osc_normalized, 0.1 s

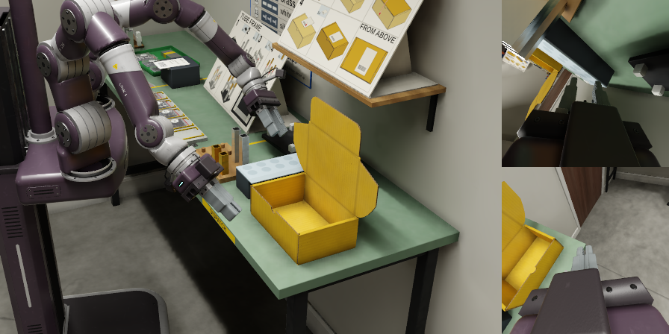R 355 -508 965, 62 -51 -60, -64 -77 0, 4. L 559 -36 905, 31 -74 -60, 72 60 -36, 32. Base. Camera 184 -1577 1658, 17 86 -48, 98 -19 0

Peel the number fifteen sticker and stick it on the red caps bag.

[0.000, 0.000, 0.000, 0.000, 0.000, 0.000, 0.85, 0.085, -0.146, 0.002, 0.040, -0.131, -0.149, 0.33, 0.000, 0.000, 0.000]
